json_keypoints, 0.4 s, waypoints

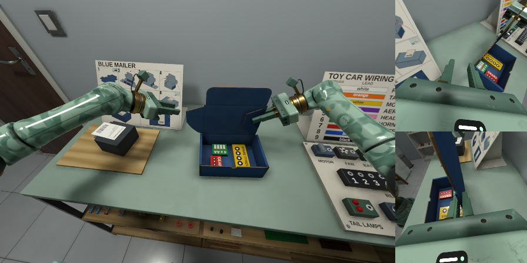R 602 -140 971, -9 87 -48, 99 13 3, 7. L 590 161 991, 54 -67 -50, -78 -63 0, 31. Base. Head 8 46. Camera 168 12 1320, 69 10 -72, 14 -99 0
{"right": {"points": [613.0, -244.9, 1028.5, 588.2, -141.9, 970.6, 615.5, -138.4, 971.6]}, "left": {"points": [524.5, 241.5, 1051.5, 569.9, 144.9, 990.9, 609.7, 177.3, 990.9]}, "base": [0.0, 0.0, 0.000], "head": [0.143, 0.798]}

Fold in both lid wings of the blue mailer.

{"right": {"points": [613.0, -245.2, 1027.5, 589.0, -142.3, 969.1, 615.6, -139.0, 970.0]}, "left": {"points": [537.1, 218.1, 1039.1, 583.8, 121.4, 979.6, 623.8, 153.6, 980.9]}}
